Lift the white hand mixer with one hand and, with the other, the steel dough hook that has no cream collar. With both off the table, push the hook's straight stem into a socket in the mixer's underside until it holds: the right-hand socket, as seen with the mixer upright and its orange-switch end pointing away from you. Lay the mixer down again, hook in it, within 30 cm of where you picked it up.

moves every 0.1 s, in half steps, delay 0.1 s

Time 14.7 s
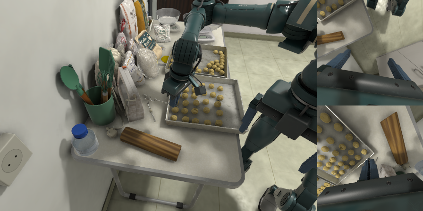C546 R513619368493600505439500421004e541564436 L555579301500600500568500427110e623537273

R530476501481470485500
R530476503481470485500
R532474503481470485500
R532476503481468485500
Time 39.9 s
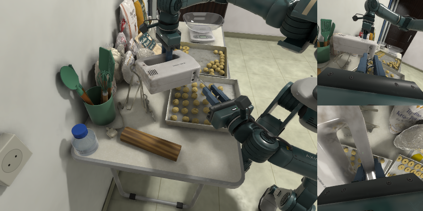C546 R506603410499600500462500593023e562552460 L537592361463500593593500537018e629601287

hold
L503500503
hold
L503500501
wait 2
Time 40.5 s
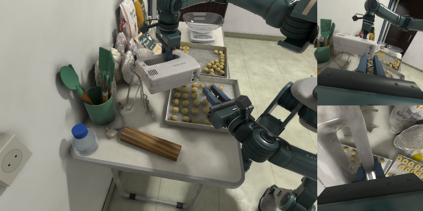C546 R506604410499600500462500593023e562552460 L537592361463500593593500537018e629601287

L503500503
L505500503
hold
R501492497 L503500501
hold
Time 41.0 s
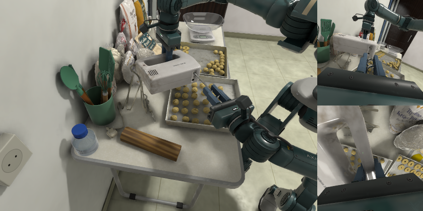C546 R506603410499600500462500593023e562552460 L538592361463500593593500537018e630601287

hold
hold
L503500503
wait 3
L503498501
hold
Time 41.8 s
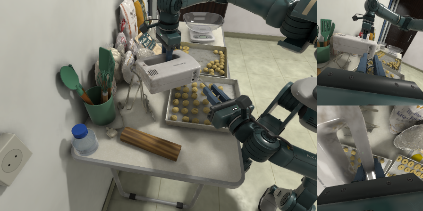C546 R506603410499600500462500592023e562552460 L538592361463500593593500537018e630601287

hold
L503498501
hold
hold
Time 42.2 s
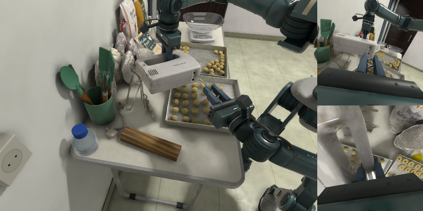C546 R506603410499600500462500592023e562552460 L538592361463500593593500537018e630601287

hold
L501498502
hold
hold
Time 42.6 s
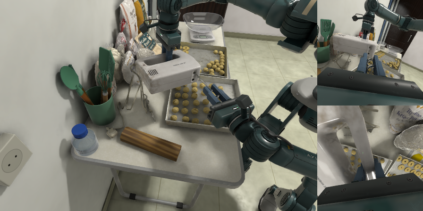C546 R506603410499600500462500593023e562552460 L538591361463500593593500537018e629601287

hold
L501498502
hold
L500496500
hold
L501498502
hold
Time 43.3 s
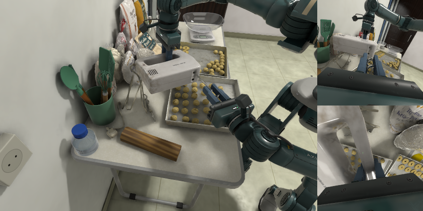C546 R506603410500600500462500593023e562552460 L537591361463500593593500537018e629600287

hold
L500498500
hold
hold
L500498500
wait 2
L500498500
L500496500
hold
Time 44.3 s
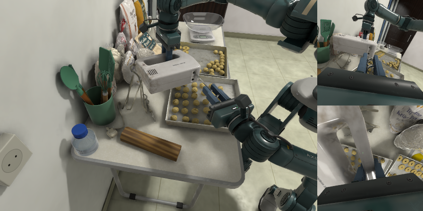C546 R506603410500600500463500593023e562552460 L537591361463501593593500537018e629600287

hold
hold
hold
hold
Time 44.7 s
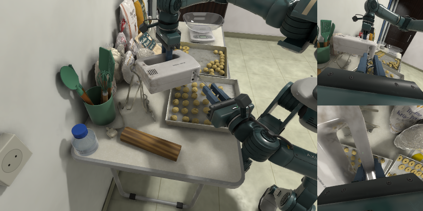C546 R506603410500600499463500593023e562552460 L537591361463501593593500537018e629600287

hold
hold
hold
L503498501
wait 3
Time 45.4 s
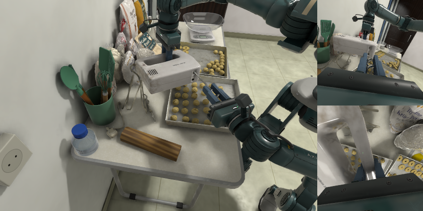C546 R506603409500600499463500593023e562552460 L537591361463501593593500537018e629600287

hold
hold
hold
L501500502
hold
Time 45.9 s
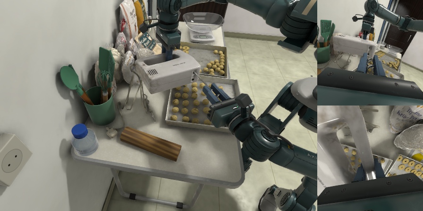C546 R506603410500600500463500593023e562552460 L537591361463501593593500537018e629600287

hold
hold
L503500501
hold
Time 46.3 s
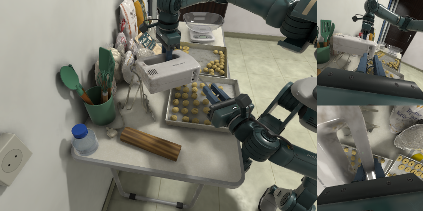C546 R506603410500600500463500593023e562552460 L537591361463500593593500537018e629600287

L503502501
hold
hold
hold
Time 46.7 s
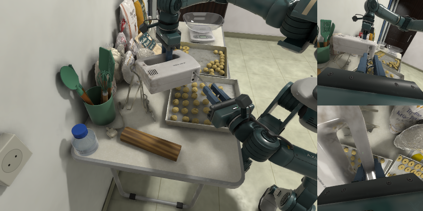C546 R506603410500600500462500593023e562552460 L537591361463500593593500537018e629600287

L503500501
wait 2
L503500501
L505500503
hold
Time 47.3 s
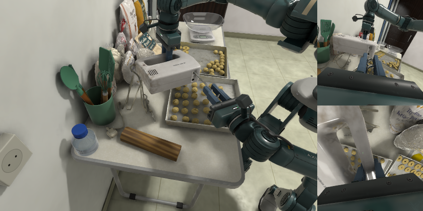C546 R506603410500600500462500593023e562552460 L538591361463500593593500537018e629601287

hold
L503500501
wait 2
L501500504
L500500508
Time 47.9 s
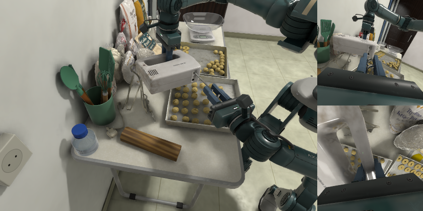C546 R507603410499600500462500592023e562552460 L538591361463500593593500537018e630601287

hold
hold
hold
L503500503
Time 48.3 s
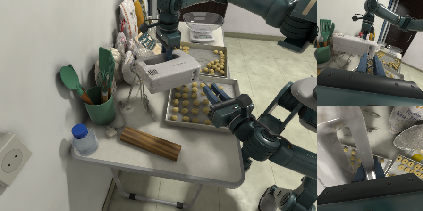C546 R506603410499600500462500592023e563552461 L538591362463500593593500537018e629601287

L504500501
hold
hold
hold
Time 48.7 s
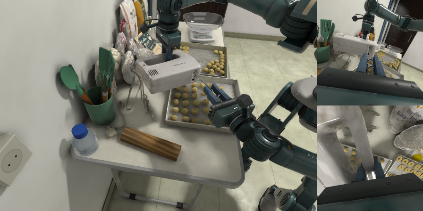C546 R506603410499600500462500592023e563552460 L538591361462500593593500538018e630601287

hold
L505502503
hold
hold
hold
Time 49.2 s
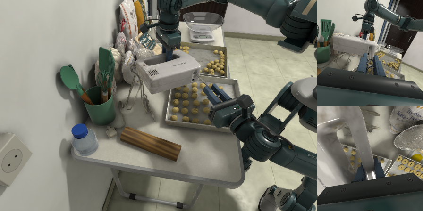C546 R507603410499600500462500592023e563552460 L538591361462500593593500538018e630601287

hold
L504502501
hold
hold
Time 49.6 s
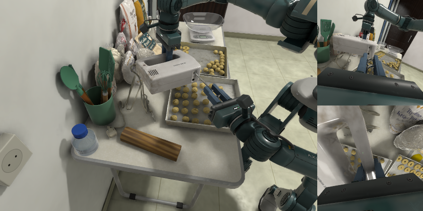C546 R507603410499600500462500592023e563552460 L538592361462500593593500538018e630601287

hold
L505502503
hold
hold
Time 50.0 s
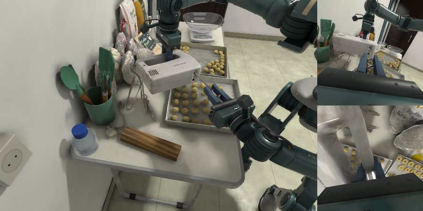C546 R507603410499600500461500592023e563552460 L538592361462500592592500538018e630601287

L506502505
hold
hold
hold
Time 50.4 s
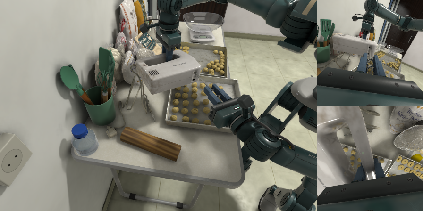C546 R507603410499600500461500592023e563552460 L538592362462500592592500538018e630602286

L505504503
hold
hold
L505502503
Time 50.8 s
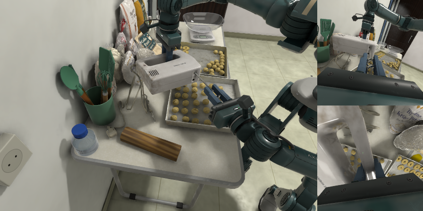C546 R507604410499600500461499592023e563552461 L538592362462499592592500538018e631602287

hold
hold
hold
L503502503
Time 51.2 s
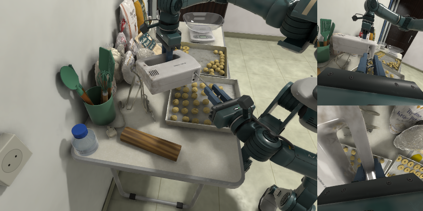C546 R507604410499600500461499592023e563552460 L539592362462499592592500538018e631602287

hold
hold
hold
L503502501
L501502502
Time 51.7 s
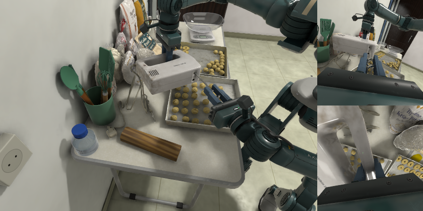C546 R507604410499600500461499592023e563552460 L538592362462499592592500538018e630602287

hold
L503502501498502501500
hold
hold
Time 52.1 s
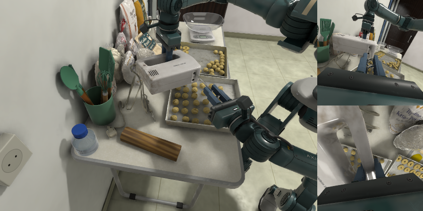C546 R506604410499600501462499592023e563552460 L538592362462499593593500538018e630602287

hold
L501500502
hold
L501502502
L501502502
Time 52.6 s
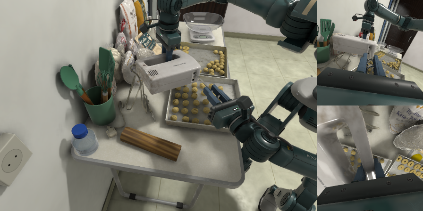C546 R506604410499600500462499592023e563552460 L538592362462499593593500538018e630602287

hold
hold
L500500500
hold
hold
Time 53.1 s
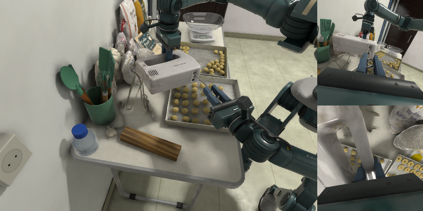C546 R506604410499600501462499593023e562552460 L538592361462499593593500538018e630602287

L500502500
hold
hold
hold
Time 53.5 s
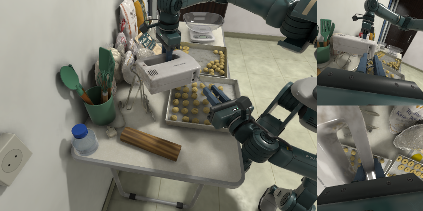C546 R506603410499600500462499593023e562552460 L538592361463499593593500537018e630602287

hold
L500502500
hold
hold
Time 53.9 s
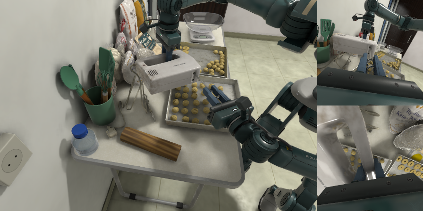C546 R506603410499600500462499593023e562552460 L538592361463499593593500537018e630602287

hold
L500498500
L498498501
hold
hold
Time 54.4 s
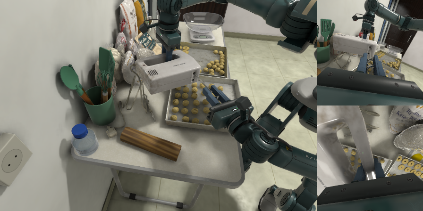C546 R506603410499600500463499593023e562552460 L537592361463499593593500537018e629601287

hold
L500498500
hold
L499498498
hold
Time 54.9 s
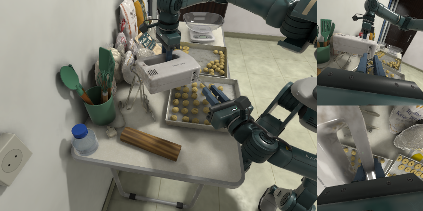C546 R506603410499600500463500593023e562552460 L537592361463500593593500537018e629601287

L500498500
hold
hold
hold
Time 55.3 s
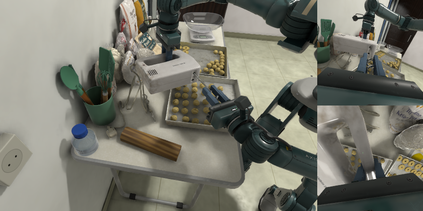C546 R506603410500600500463500593023e562552460 L537592361463500593593500537018e629601287

L500498500
L497496499
hold
L500498500
hold
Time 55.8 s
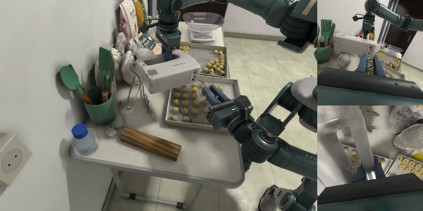C546 R506603409500600500463500593023e562552460 L537592361463500593593500537018e629600287

hold
L501498502
hold
hold
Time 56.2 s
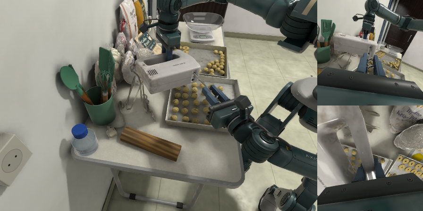C546 R506603410500600500463500593023e562552460 L537592361463500593593500537018e629600287

hold
L500496500
hold
hold
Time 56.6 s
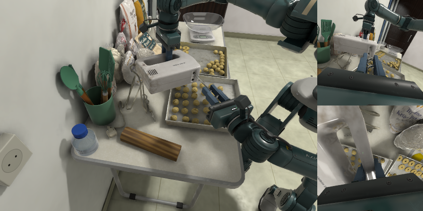C546 R506603410500600500463500593023e562552460 L537591361463500593593500537018e629600287

hold
hold
L503496501
hold
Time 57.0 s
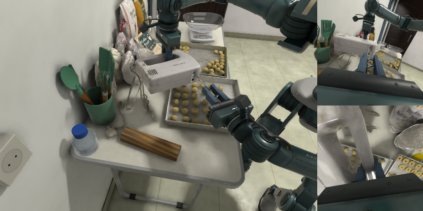C546 R506603410500600500463500593023e562552460 L537591361463500593593500537018e629600287

hold
hold
L501496502
hold
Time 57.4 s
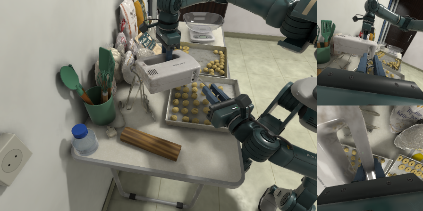C546 R506603409500600499463501593023e562552460 L537591361463500593593500537018e629600287

hold
hold
R501494497
hold
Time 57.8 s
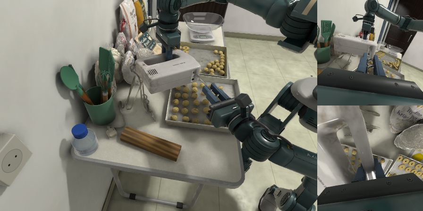C546 R506603410500600499463501593023e562552460 L537591361463501593593500537018e629600287

L500496500
hold
hold
hold
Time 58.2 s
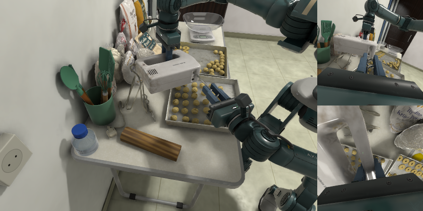C546 R506603409500600499463501593023e562552460 L537590361463501593593500537018e629600287

L503498501
L503496501
hold
hold
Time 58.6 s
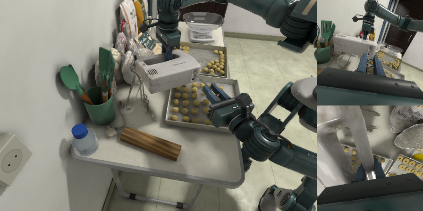C546 R506603409500600499463501593023e562552460 L537590361463501593593500537018e629600287

hold
L503498501
hold
hold
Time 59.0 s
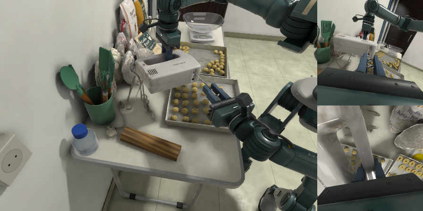C546 R506603409500600499463501593023e562552460 L537590361463501593593500537018e629600286

hold
L503496501
L504496501
hold
L503498501
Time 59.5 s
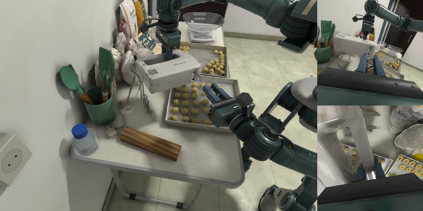C546 R507603409500600499463501593023e562552460 L537590361463501593593500537018e629600286

hold
hold
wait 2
L503496501
hold
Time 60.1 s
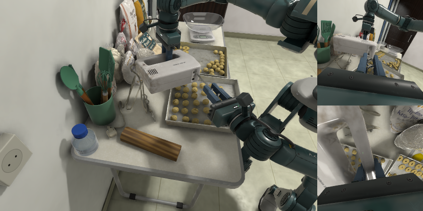C546 R507603409500600499463501593023e562552460 L537590361463501593593500537018e629600286

hold
hold
L501496504
L500496506
L500496508
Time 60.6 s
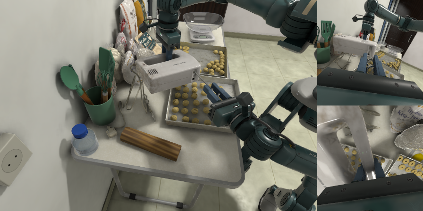C546 R507603409500600499462501593023e562552460 L537590361463501593593500537018e629600286

L500498506
hold
hold
L503498501
L505498496
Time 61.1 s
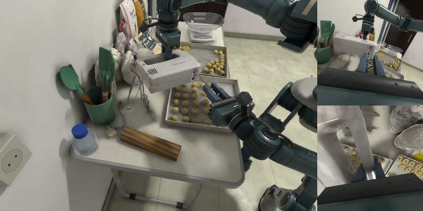C546 R506603410500600499462501593023e563552461 L537590361463501593593500537018e629600286

L505498490
L507498487
hold
hold
